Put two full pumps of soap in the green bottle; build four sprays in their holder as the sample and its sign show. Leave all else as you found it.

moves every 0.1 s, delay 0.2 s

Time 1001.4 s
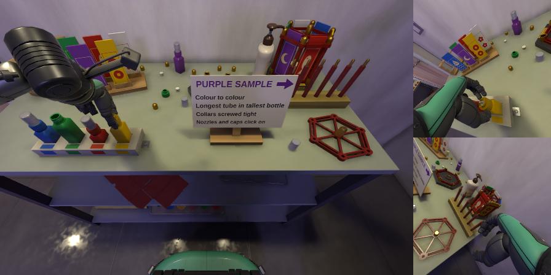C553 R627542341500600500451500587038t515520624i523573625m506573625r490540566l479539560e616538257 L437577325500600500549500413028t515475625i524432625m506431625r490460566l479460559e377546259 E500540

L500500500500506500500t500500499i500505500m500501500
L500500499500516500500t500498499i499501500m500502499
L500500499500528500500t501490497i499503499m500505498r500500499l500500499
L500500499500539500500t501482495i499505498m499508497r500500497l500500497
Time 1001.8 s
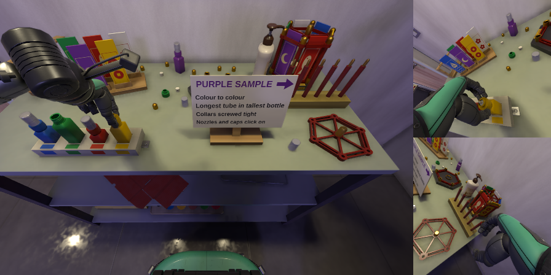C553 R627542341500600500451500587038t515520624i523573625m506573625r490540566l479539560e616538257 L437577325500600500541500409024t515474625i524436626m506434626r490460566l479460559e375544256 E500540

L499499499500547500500t501478493i499509497m499510496
L499499499500551500500t501479494r500500497
L499499499501552499500r500500497l501499498
L499500500501551499500l501499498
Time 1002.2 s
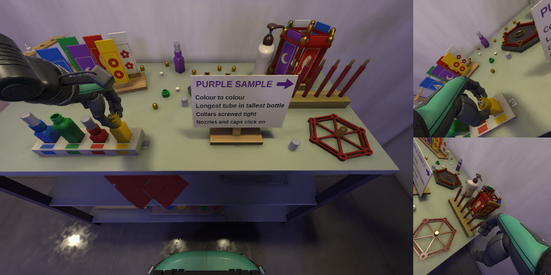C553 R627542341500600500451500587038t515520624i523573625m506573625r490540566l479539560e616538257 L437577325499600499483499402021t516472624i524436625m506435625r490460563l479460557e369538243 E500540

L499500500500549499500t500481494r500500497l500499498
L499500500500550500500e505509518
L499500500500551500500i498510497r500499497l500500498
L500499501500552500500
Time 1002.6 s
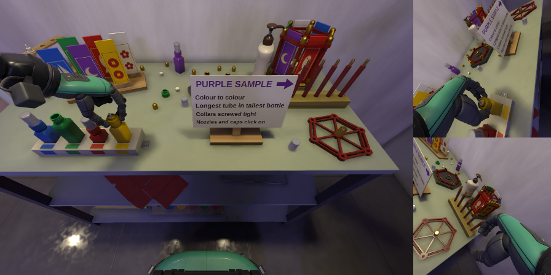C553 R627542341500600500451500587038t515520624i523573625m506573625r490540566l479539560e616538257 L437577324499600500421499439021t516471624i524436625m506435625r490460560l479459554e370539244 E500540

L500500500500552500500
L499500500500552500500r499499498l500499498
L499500500500551501500e526509542
L500500500500543501500
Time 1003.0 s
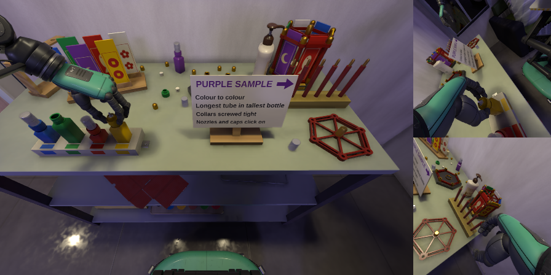C553 R627542341500600500451500587038t515520624i523573625m506573625r490540566l479539560e616538257 L436577324501600500401500511021t516471624i524436625m505435625r490459558l479459553e377546260 E500540

L500500500500533501500
L500500500499519501500
hold
L500500500500501501500
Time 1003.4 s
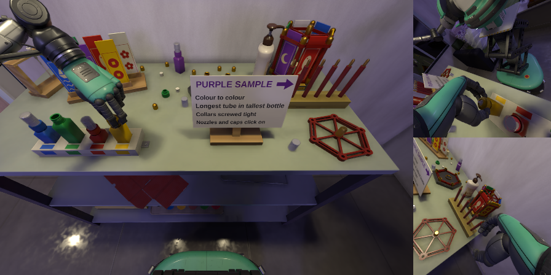C553 R627542341500600500451500587038t515520624i523573625m506573625r490540566l479539560e616538257 L436577324501600500422501563021t516471624i524436625m505435625r490458556l478458551e385547271 E500540

Lt499481494r500499499
Lt499485496i499508498m500508497
L499500500500499500500t500494499i500503499m500503499r500499500
L499500500500497500500t501500500i500499500m500499500r500501500
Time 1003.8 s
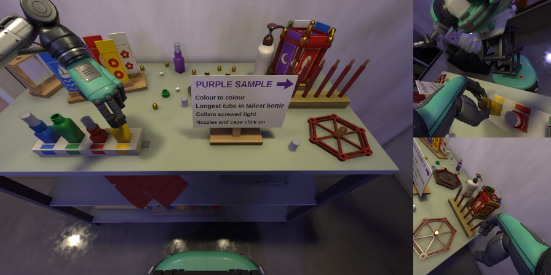C553 R627542341500600500451500587038t515520624i523573625m506573625r490540566l479539560e616538257 L436577325500600500424500565021t515471624i524436625m505435625r490458556l478458551e386547271 E500540

L500500500500496500500t501501500i500498500
L500500499500495500500t501501500i500498500m500498500
L500500499500485500500t500502500i500498500m500498500
L500500500500473500500t500505500i500495500m500495500r500500501l500500501
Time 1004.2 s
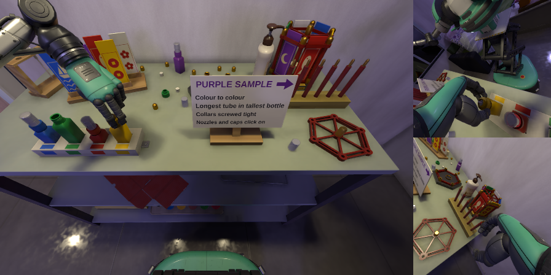C553 R627542341500600500451500587038t515520624i523573625m506573625r490540566l479539560e616538257 L436577325500600500422500562025t515473624i524434625m505433625r490458556l478458551e385547271 E500540

L499499500500461500500r500500504l500502504
L499499499501453500500r500499505l500501503e475488462
L499499499501450500500m501499500r500501506l501502505
L500499499500449499500i500499500r500501503l500500503
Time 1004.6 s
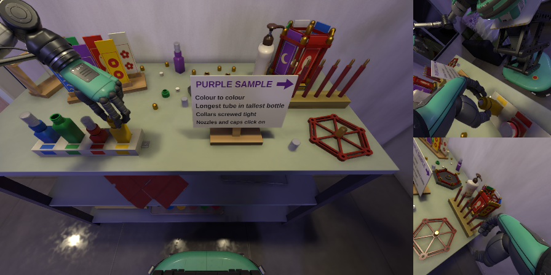C553 R627542341500600500451500587038t515520624i523573625m506573625r490540566l479539560e616538257 L436577325499600499402500521034t516478624i524429625m505428625r490459558l478459553e377545258 E500540

L500499500500449499500r500500502l500500503
L500499500501449499500r500500502l500500502
L501499499501449499500
L501499499501450499500r500500502
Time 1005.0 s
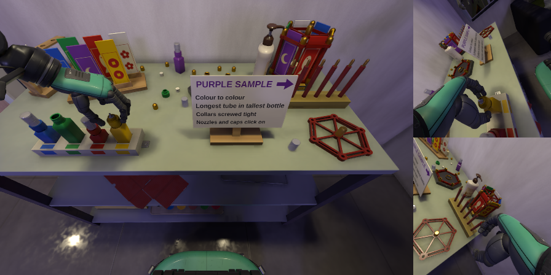C553 R627542341500600500451500587038t515520624i523573625m506573625r490540566l479539560e616538257 L436577325499600499414499448035t516478624i524428625m506428625r490459563l478460557e370538243 E500540

L501500499500450499500r500500502l501500501
L501500500500450500500
L501500501500449500500r500501501e508512528
L500499501500448500500l500501501
